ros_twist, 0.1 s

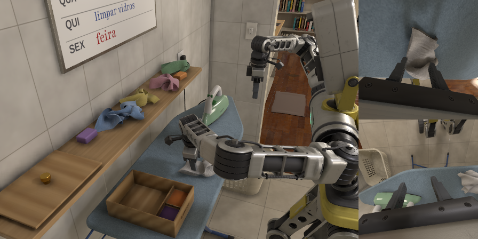R 320 -261 1112, 0 0 -100, -11 99 0, 58. L 486 75 949, -2 -30 -95, 3 -95 30, 50. Base. Camera 235 941 1653, 30 -81 -50, -94 -33 -2

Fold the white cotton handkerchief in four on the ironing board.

right_twist: {linear: {x: 0.000, y: 0.000, z: 0.000}, angular: {x: 0.00, y: 0.00, z: 0.00}}
right_gripper: {position: 0.058}
left_twist: {linear: {x: 0.036, y: -0.095, z: 0.009}, angular: {x: 0.52, y: 0.05, z: 0.37}}
left_gripper: {position: 0.050}
cmd_vel: {linear: {x: 0.000, y: 0.000}, angular: {z: 0.00}}
